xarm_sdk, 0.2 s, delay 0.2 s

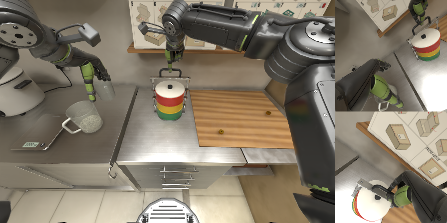R 620 -6 292, -1 0 -100, 100 -4 -1, 0, tips 16 36 124, 17 56 124, 6 45 63, -10 43 56, -22 42 51. L 432 231 317, 0 0 -100, -100 0 0, 96, tips 15 12 123, 21 -106 124, 4 -106 125, -13 -107 122, -28 -104 102. Base. Head 0 46. Camera 104 8 541, 69 0 -72, 0 -100 1
right.set_servo_cartesian([620.4, -6.0, 292.2, -179.7, 0.1, 87.7])
right.set_gripper_position(0)
right.move_thumb(15.8, 36.0, 123.6)
right.move_index(16.8, 55.8, 124.5)
right.move_middle(6.3, 45.1, 63.1)
right.move_ring(-10.1, 43.1, 55.7)
right.move_little(-22.0, 42.2, 50.5)
left.set_servo_cartesian([432.4, 231.3, 316.8, -180.0, 0.0, -89.9])
left.set_gripper_position(850)
left.move_thumb(15.0, 12.0, 123.1)
left.move_index(21.1, -105.7, 124.2)
left.move_middle(4.0, -106.2, 125.3)
left.move_ring(-12.5, -106.9, 121.5)
left.move_little(-28.1, -104.4, 102.2)
base.move(0.0, 0.0, 0.0)
head.move(0.0, 45.8)

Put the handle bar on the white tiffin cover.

right.set_servo_cartesian([620.7, -5.2, 283.6, -180.0, 0.5, 87.7])
right.move_thumb(17.8, 48.1, 119.6)
right.move_index(18.2, 45.0, 120.0)
right.move_ring(-10.2, 43.3, 55.6)
right.move_little(-21.7, 42.2, 50.4)
left.set_servo_cartesian([432.4, 231.1, 316.8, -179.9, 0.0, -89.9])
base.move(0.0, 0.1, 0.0)
